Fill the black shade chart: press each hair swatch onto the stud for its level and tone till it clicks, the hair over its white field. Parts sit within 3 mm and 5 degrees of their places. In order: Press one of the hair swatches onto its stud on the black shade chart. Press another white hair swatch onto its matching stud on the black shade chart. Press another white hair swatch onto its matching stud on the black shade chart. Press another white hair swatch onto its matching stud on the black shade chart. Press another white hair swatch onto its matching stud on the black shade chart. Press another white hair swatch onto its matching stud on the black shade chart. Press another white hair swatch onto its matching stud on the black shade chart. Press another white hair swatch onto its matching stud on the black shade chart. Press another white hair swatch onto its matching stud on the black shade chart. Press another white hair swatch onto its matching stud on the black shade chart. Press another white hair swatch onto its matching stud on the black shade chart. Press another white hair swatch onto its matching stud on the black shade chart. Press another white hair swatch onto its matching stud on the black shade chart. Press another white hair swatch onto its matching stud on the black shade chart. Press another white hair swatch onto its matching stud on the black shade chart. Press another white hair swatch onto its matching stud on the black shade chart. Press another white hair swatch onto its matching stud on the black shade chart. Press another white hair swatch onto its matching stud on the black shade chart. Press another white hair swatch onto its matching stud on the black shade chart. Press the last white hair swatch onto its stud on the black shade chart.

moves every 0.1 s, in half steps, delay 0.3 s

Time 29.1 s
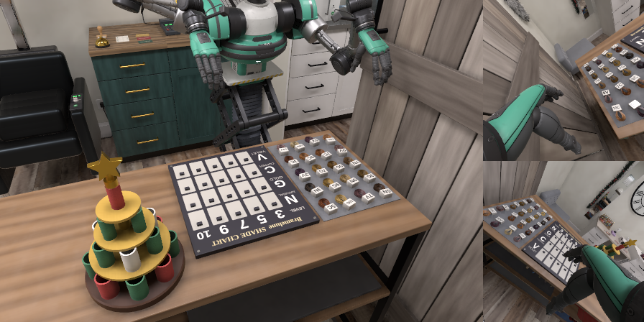C537 R476603496500600501545501411096t515488623i521606624m504606625r487607622l472604602e399557571 L599604508500600500456500590096t515512623i521394624m504394625r487393622l472396602e606619584

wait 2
Li501500500r500511501l500502501
Li502500500m501500500r500542494l502524507
Lm502500500r502564467l506554496
Li502500500r503553448l507562468
Lr502526452l504540454
Ll502514464
Lr500500492
Lr500499497l501500497
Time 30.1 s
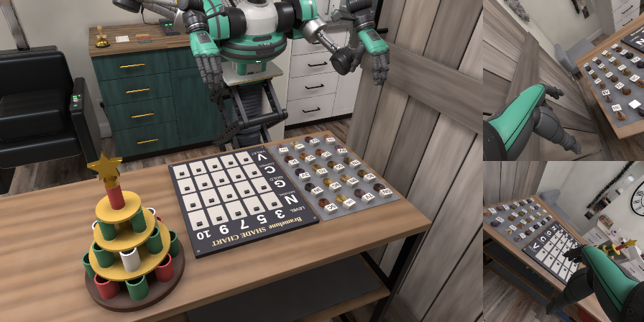C537 R476603496500600501545501411096t515488623i521606624m504606625r487607622l472604602e399557571 L599604508500600500456500590096t515512623i523395624m506394625r489456593l477448599e606619584

Ll501500498 B501496499
Ll501500498 B502485497
B504471495
Ll500500498 B505459492
B507452490
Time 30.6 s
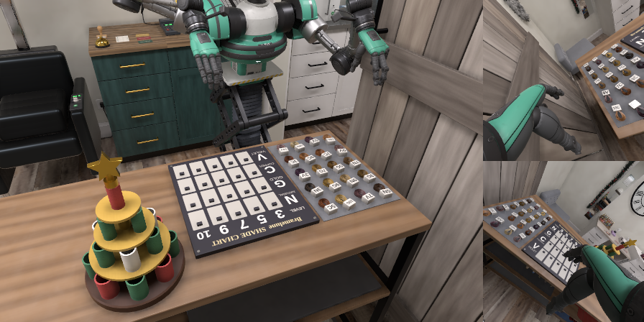C537 R476602496500600501545501410096t515488623i521606624m504606625r487607622l472604602e398557571 L599604508500600500456500590096t515512623i524395624m506394625r490460566l479462563e605619583

B507449490
Ll500499499 B507452491
L506500503 B505459492
R505496505 B504471494
B502485497
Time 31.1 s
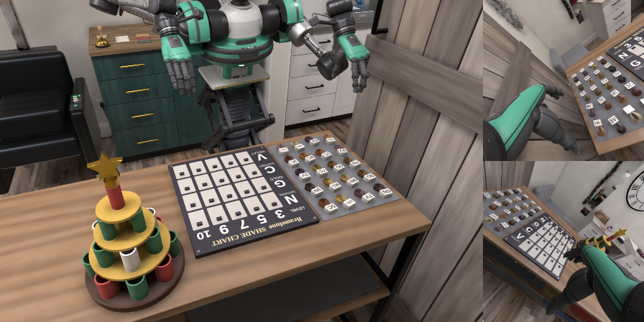C537 R454603484500600501542501409096t515488623i521606624m504606625r487607622l472604602e379557562 L577604493501600500458500591096t515512623i524395624m506394625r490460566l479462561e587619568

B503494499
B508493498
B515486497
B523478495
B530471493
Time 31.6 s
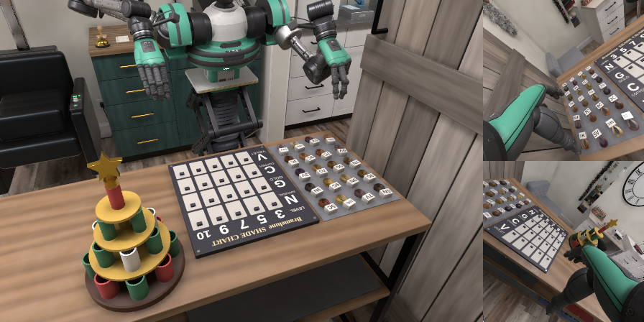C537 R440603477500600501540501409096t515488623i521606624m504606625r487607622l472604602e367557556 L564604484501600500460500592096t515512623i524395624m506394625r490460566l478461560e575619559

B535466492
B537464492
B538464492
B537464492
B535466492
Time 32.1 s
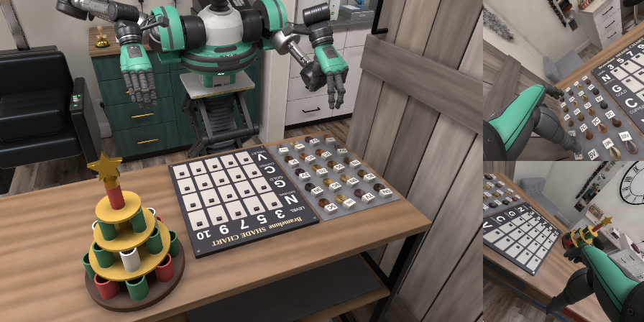C537 R432603462500600501538501408096t515488623i521606624m504606625r487607622l472604602e360557542 L556604466500600500462500592096t515512623i524395624m506394625r490460566l478461560e568619541

B532469493
B527475494
B520481496
B512488497
hold
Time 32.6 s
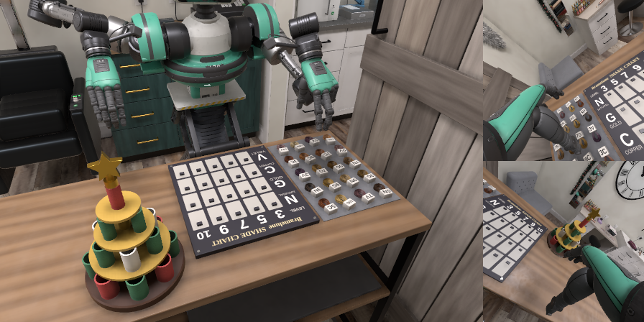C537 R419603438500600501536501407096t515488623i521606624m504606625r487607622l472604602e349557521 L543604438501600500464500593096t515512623i524395624m506394625r490460566l478461560e557619513

hold
hold
hold
hold
hold
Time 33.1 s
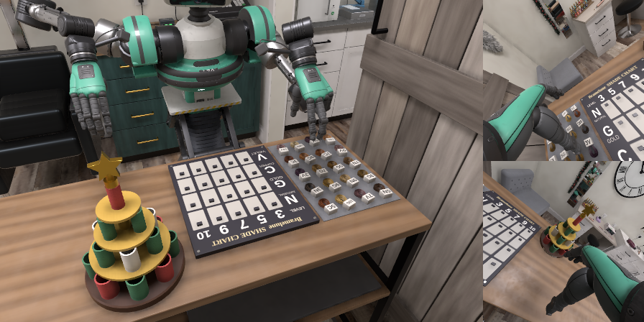C537 R414603431500600501535501406096t515488623i521606624m504606625r487607622l472604602e346557514 L539604430501600500465500594096t515512623i524395624m506394625r490460566l478461560e553619505

hold
hold
Li500502501
R496498500500502500500 L500502500500506500500t500494501i500509501m500506500
R492496497500504500500 L500508500498514498500t500489501i500514501m500512500
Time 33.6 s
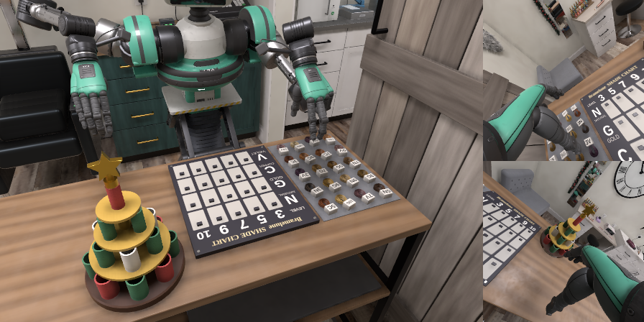C537 R415603431500600501535501406096t515488623i521606624m504606625r487607622l472604602e346557514 L539604430500600500465500594096t515512623i524395624m506394625r490460566l478461560e553619505

R488492497500506500500 L502512502498522496500t500489501i500512500m500512500
R484490499500506500500 L504514504498530496500t500488500i500510499m500512500
R482490498500508500500 L504516504496534496500t500487500i500511500m500512500
R480490498500510500500 L502518504497534494500t500487500i500512500m500512500
R480490496500510500500 L504518504497534494500t500487500i500511500m500512500
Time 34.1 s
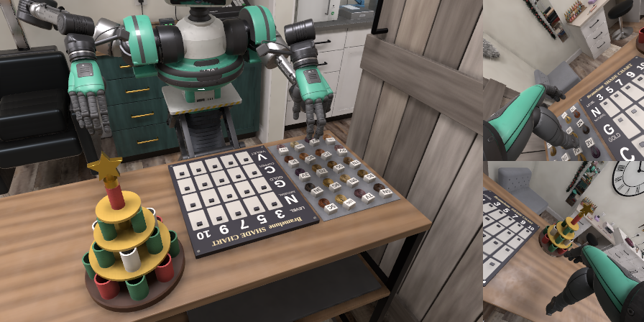C537 R413602431500600501533501405096t515488623i521606624m504606625r487607622l472604602e346557515 L539606431502600499474501597081t515503624i524408626m506404625r490460566l478461560e554621506

R480490496500508500500 L504518502497536494500t500490500i500505500m500507500
R480490496500508500500 L504520502496536496500t500497500i500504500m500505500
R480488496500510500500 L502520504498536496500t500498500m500504500
R482490496500510500500 L502518504499536494500t500497500i500503500
R482490496500508502500 L504518504497536494500t501480496i499510498m500510497r500500498l501500498
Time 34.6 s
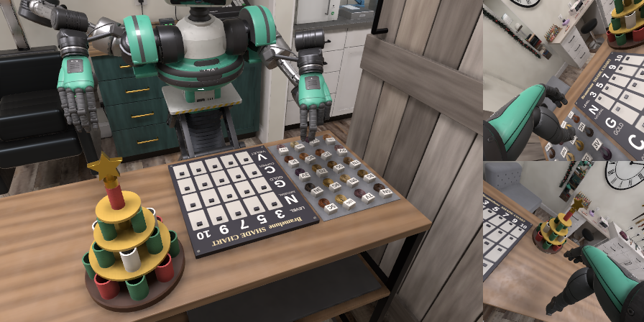C537 R408599430500600501525501403096t515488623i521606624m504606625r487607622l472604602e346556518 L540610431507600495506504600048t515485624i524423625m506421625r490460566l478461560e558625512

R480490496500508502500 L504518504496536496500t500498500i500501500m500502500r500501500l501500500
R480490496500510500500 L504518504498536496500t500503500i500498500m500499500r500500501
R480490496500510500500 L504518502499534494500l500500501
R480490496500510500500 L502518502497534494500
R480488496498508500500 L502518504496536496500
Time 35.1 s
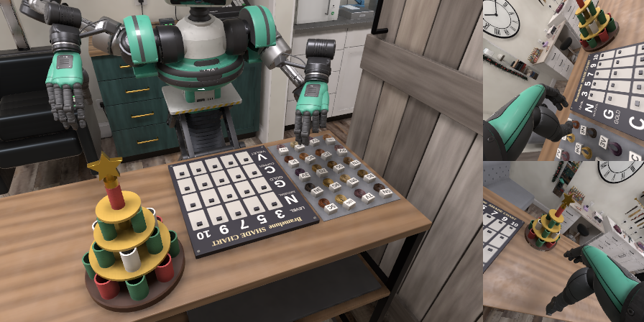C537 R403597429500600501517501401096t515488623i521606624m504606625r487607622l472604602e347554520 L541616432509599490539505592027t516472623i523431624m506430624r490460565l479461559e560627516

R480488498498508500500 L504520504498536496500
R482490498500510500500 L504520504499536494500
R482490496500510500500 L504518504497536494500
R480490496500508500500 L504518502497536494500
R480490496500508500500 L504520502498534496500
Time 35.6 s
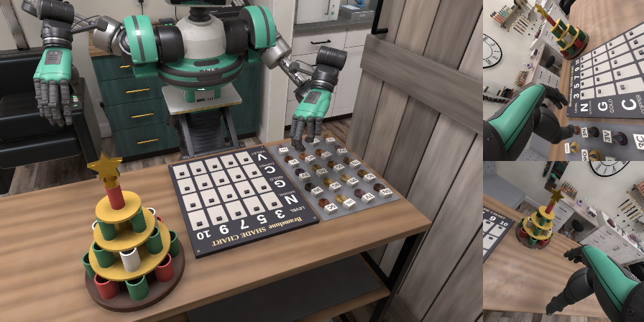C537 R398594428500600500508500400096t515488623i521606624m504606625r487607622l472604602e348553523 L542621433510598485567504574041t515482624i524425625m506425625r490460566l479461560e562628519

R482490496500508500500 L502518504498534496500
R482490496500508502500 L502516504498532496500
R486492499500508502500 L504512502498526496500
R490494499 L504508502498518496500
R494496499500502500500 L502504502
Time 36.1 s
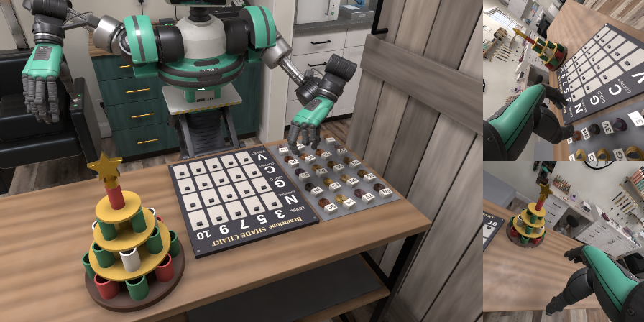C537 R393591427501600500500500400096t515488623i521606624m504606625r487607622l472604602e348552524 L542626433510597479587502548041t515482624i524425625m506425625r490460566l479461560e563627519

R498498500 L500502500500502500500
hold
hold
L500498500
Le523482510
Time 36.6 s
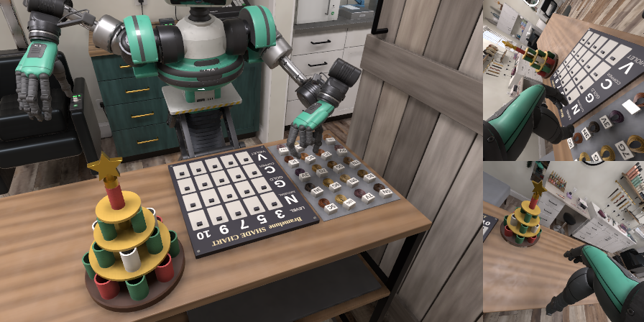C537 R390590427500600500496500400096t515488623i521606624m504606625r487607622l472604602e349551525 L543628434509597477593500536041t515482624i524425625m506425625r490460566l479461560e563627519

Le544464522
Le552452527
Le550446525
R500500500 L500498500e544444524
L500498500e538444522
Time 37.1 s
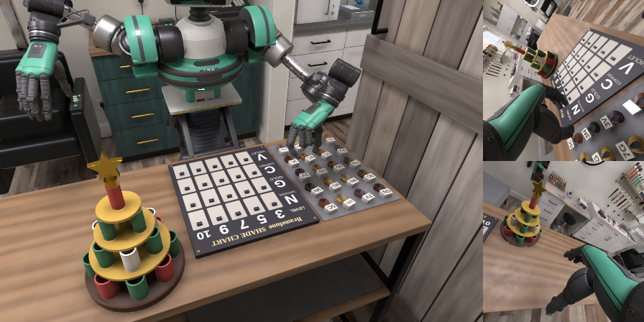C537 R390590427500600500496500400096t515488623i521606624m504606625r487607622l472604602e349551525 L543628434509597477593500536041t515482624i524425625m506425625r490460566l479461560e567623521

Le532444519
Le529444517
Le523444514
Le519444514
L500498500498500500500e515444511
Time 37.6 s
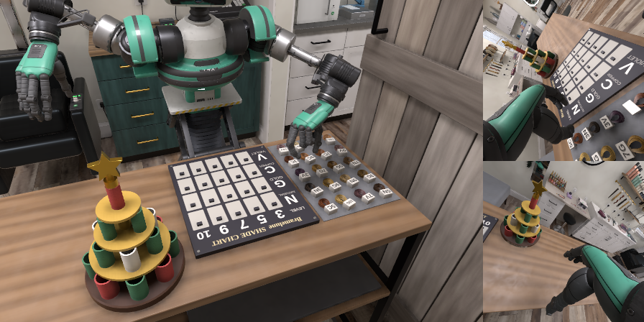C537 R390590427500600500496500400096t515488623i521606624m504606625r487607622l472604602e349551525 L543628434509597477593500536041t515482624i524425625m506425625r490460566l479461560e578608527

L500498500e511446509
Le508448505
Le505448507
Le502450502
Le500458502
